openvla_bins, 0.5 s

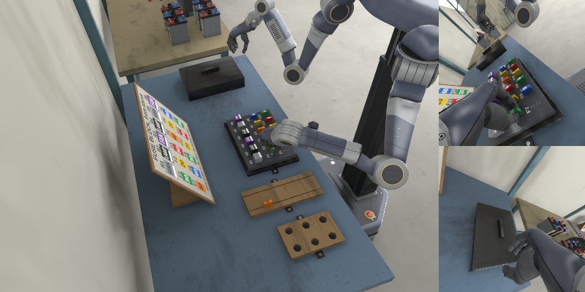R 88 -437 1481, 8 67 74, -95 -17 26, 30, tips 15 25 124, 21 69 125, 4 69 125, -12 70 122, -28 72 109. L 204 10 1204, 8 65 76, 33 70 -63, 3, tips 15 -38 124, 23 -56 126, 7 -57 125, -10 -42 56, -22 -42 51. Base. Camera 993, -8 -66 -75

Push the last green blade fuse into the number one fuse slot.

128 128 128 128 128 128 81 128 128 128 128 128 128 128 128 128 128 128 128 128 128 128 129 132 132 129 129 127 0 128 128 128 128 128 128 128 128 128 128 128 128 128 128 128 128 128 128
